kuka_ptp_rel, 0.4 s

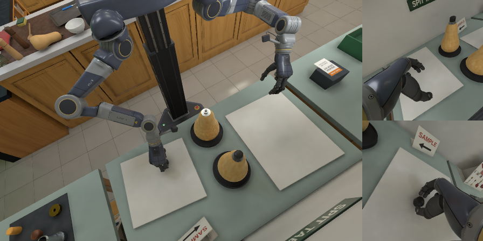R joints 62 72 -125 103 19 -59 96, 461 -269 37, 0 0 -100, 94 -35 0, 33, tips 15 22 125, 24 70 125, 6 71 125, -10 40 66, -21 39 59. L joints 91 70 -85 104 90 -61 5, 440 307 218, -7 -35 -93, -98 18 0, 70, tips 15 -5 124, 24 -89 125, 6 -89 125, -10 -40 66, -21 -39 60. Torso joints 636. Base. Camera 757 -198 866, -48 11 -87, 45 88 -14

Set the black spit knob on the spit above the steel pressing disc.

R: PTP_REL {A1 -0.11, A2 -0.96, A3 -0.54, A4 -1.09, A5 -0.97, A6 0.56, A7 0.29}
R: GRIP(11.7)
R: SET_thumb({thumb_x -0.9, thumb_y 1.7, thumb_z 0.1})
R: SET_index({index_x 0.0, index_y -6.2, index_z 0.1})
R: SET_middle({middle_x 1.0, middle_y -1.2, middle_z 0.2})
L: PTP_REL {A1 -0.03, A2 0.06, A3 0.06, A4 0.02, A5 0.04, A6 -0.04, A7 0.06}
L: GRIP(69.6)
